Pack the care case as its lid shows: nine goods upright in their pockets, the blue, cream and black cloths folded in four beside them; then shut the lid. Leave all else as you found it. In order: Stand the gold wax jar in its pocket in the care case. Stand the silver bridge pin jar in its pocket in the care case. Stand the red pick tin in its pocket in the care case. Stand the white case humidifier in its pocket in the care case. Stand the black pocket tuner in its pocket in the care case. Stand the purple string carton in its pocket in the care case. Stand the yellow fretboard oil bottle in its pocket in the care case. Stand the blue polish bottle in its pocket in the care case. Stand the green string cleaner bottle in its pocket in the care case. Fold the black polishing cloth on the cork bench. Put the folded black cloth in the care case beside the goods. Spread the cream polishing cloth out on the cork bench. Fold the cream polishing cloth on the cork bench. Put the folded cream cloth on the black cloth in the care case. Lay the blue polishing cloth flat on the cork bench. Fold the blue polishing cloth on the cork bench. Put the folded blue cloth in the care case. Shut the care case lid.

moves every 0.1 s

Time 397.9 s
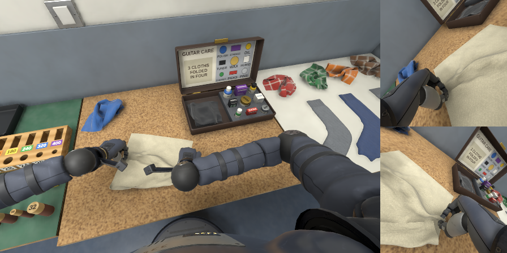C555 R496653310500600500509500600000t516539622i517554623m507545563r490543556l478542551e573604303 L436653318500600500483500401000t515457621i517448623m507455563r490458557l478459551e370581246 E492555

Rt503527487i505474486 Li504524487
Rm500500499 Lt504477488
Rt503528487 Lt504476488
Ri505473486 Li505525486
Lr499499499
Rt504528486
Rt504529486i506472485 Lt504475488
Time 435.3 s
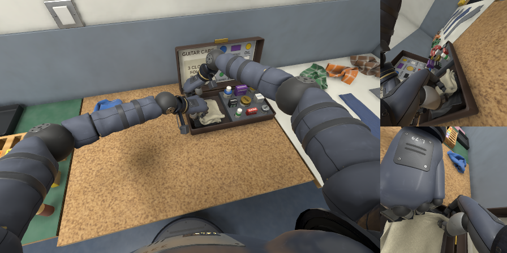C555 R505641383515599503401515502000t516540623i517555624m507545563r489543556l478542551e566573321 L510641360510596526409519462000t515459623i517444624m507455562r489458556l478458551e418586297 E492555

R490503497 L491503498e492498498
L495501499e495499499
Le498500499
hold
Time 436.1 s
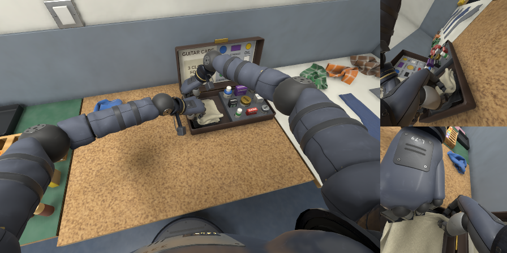C555 R504642383515599503401515502000t516539623i516555624m507545564r490542557l478541552e565573322 L509642360509596527409520462000t515460623i517444624m507455564r490458557l478459552e416586296 E492555

R500499500t499496501i499504501l501497506 Lt500507502i499495502m499501510r500501506
Rt499494501i499505501m499499508r500499504l501498507 Lt500508502r500501504l501501506
Rt499494501i499506501r500500502 Li499495501m500500505l500501504
Rt499494501i499505501m500499504r500500502 Lt500505500i499496500r500500502
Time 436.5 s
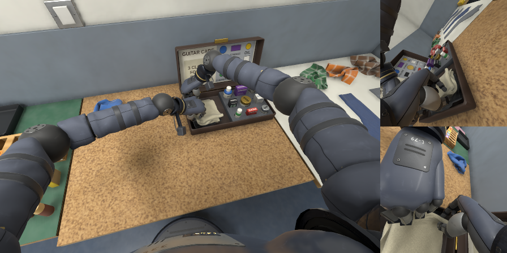C555 R504642383515599504401515502003t515534624i516560625m506544573r490540563l479539559e565573322 L509642360509596527409520462005t515467625i516439626m506457573r490459562l478461558e416586296 E492555

Rt500497500m500500502r500500502 L499499500r500500502l500500502
R500499500r500500502l500500501 Lm500500501r500500502
Rr500500502 L500499500r500500502
Rt500497500i500503499r500500502 Lt500503500i500497500
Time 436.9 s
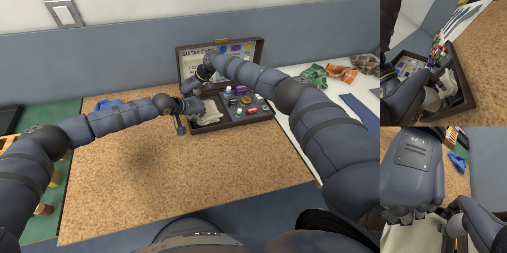C555 R504641383515599504401515502007t515531624i515562626m506544574r490540565l479539560e565573322 L509642360509596527409520462008t515470624i515437625m506456574r490459565l478461560e416586296 E492555

Lr500501501
Ri500502500 L500499500
Lr500501501
Rt500497500i499503500 Lt500502500i500497500
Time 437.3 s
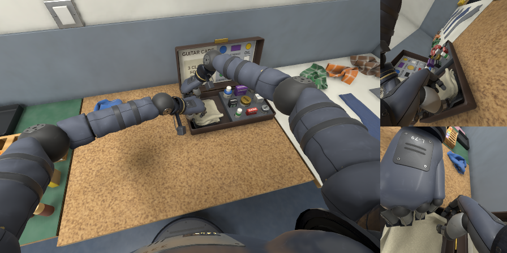C555 R503641383515599504401515502011t515529624i515565626m506544574r490540566l479539560e565573322 L509641360509596527409520462012t515472624i515434625m506456575r490460566l478461560e416586296 E492555

R500499499
Ri500502500 Lt500502500
R500499500 L500499499
Ri500501500
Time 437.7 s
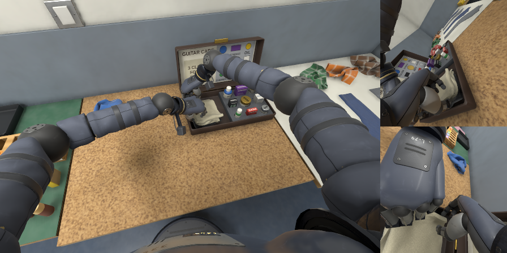C555 R504641383515599504401515502014t514526624i515567625m506544574r490540566l479539560e565573322 L509641359509596527409520462015t515474624i515432625m506456575r490460566l478461560e416586296 E492555

Ri500501500
R500499500
hold
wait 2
R500494500t501499500i500501500 L499494500499500501500t500501500
